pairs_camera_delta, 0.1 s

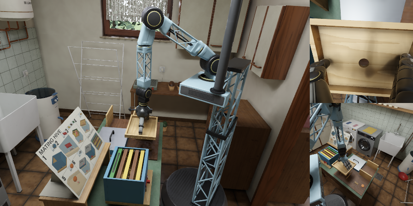R -93 173 1432, -7 89 44, 6 -44 90, 152, tips 0 -99 168, 30 113 167, 0 113 167, -30 113 166. Camera 1012, 6 -89 -45

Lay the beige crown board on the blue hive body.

position x=-7 y=-21 z=-51 rotation rx=-0.4 ry=-0.2 rz=+0.2 thumb thumb_x=+0 thumb_y=-47 thumb_z=-43 index index_x=+0 index_y=+18 index_z=-24 middle middle_x=+0 middle_y=+19 middle_z=-23 ring ring_x=+0 ring_y=+19 ring_z=-22
